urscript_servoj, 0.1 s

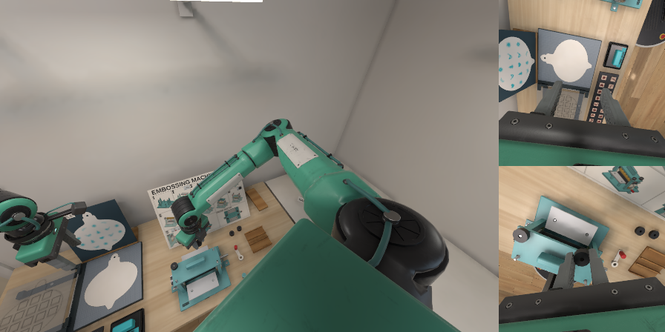R joints 80 35 -112 111 70 -67 -116, 478 -133 177, 1 0 -100, 29 -96 0, 22. L joints 102 33 -115 96 -82 70 -48, 608 158 333, 0 0 -100, -95 31 0, 59. Torso joints 864. Base. Camera 118 -58 843, 54 -52 -66, -69 -73 0
servoj([1.3923, 0.6155, -1.9622, 1.9341, 1.2236, -1.1664, -2.0199]) # right
rq_move(203) # right
servoj([1.7731, 0.5722, -2.0094, 1.6842, -1.4371, 1.2259, -0.8308]) # left
rq_move(117) # left
set_torso([0.864])
set_base([0.000, 0.000, 0.0000])

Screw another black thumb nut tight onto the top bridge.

servoj([1.4113, 0.5634, -1.9600, 1.9500, 1.2447, -1.1814, -2.1284]) # right
rq_move(255) # right
set_base([0.000, 0.000, 0.0001])
